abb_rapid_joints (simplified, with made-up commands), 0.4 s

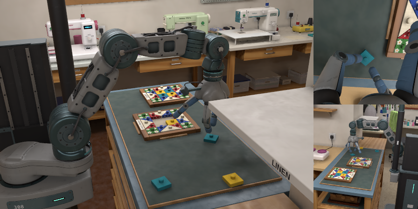R joints -67 -24 29 73 0 79 -48, 112 599 67, 0 -1 -100, -76 65 0, 31, tips 0 -25 157, 124 0 138, 0 25 158, -124 0 138. Torso joints 499. Base. Camera 991 192 547, -89 23 -39, 26 96 -4
MoveAbsJ [-67.3,-24.4,29.1,72.6,0.4,78.5,-48.5], v10, fine, tool0;
g_MoveTo 30.5;
Set_thumb [0.0,-24.9,157.4];
Set_index [123.6,0.0,138.2];
Set_middle [0.0,24.6,157.7];
Set_ring [-124.1,0.0,138.1];
Set_torso [498.6];
Set_base [0.0,0.0,0.0];

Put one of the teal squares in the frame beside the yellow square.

MoveAbsJ [-67.2,-24.8,29.2,73.6,0.7,77.4,-48.6], v10, fine, tool0;
g_MoveTo 30.7;
Set_thumb [0.0,-24.6,157.4];
Set_index [123.3,0.0,138.4];
Set_middle [0.0,24.7,157.6];
Set_ring [-124.2,0.0,137.8];
Set_base [0.2,0.0,0.0];
